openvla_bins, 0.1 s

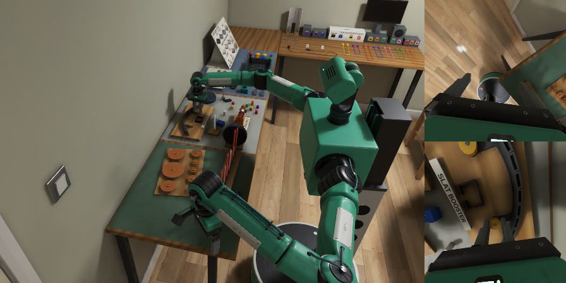R -88 -189 1970, -1 79 62, -94 -22 27, 26. L -20 284 982, -1 78 62, -46 -55 69, 110. Base. Camera 1116, 1 -78 -62

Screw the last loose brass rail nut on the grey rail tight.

128 128 128 128 163 155 0 128 128 128 128 128 128 255 128 128 128
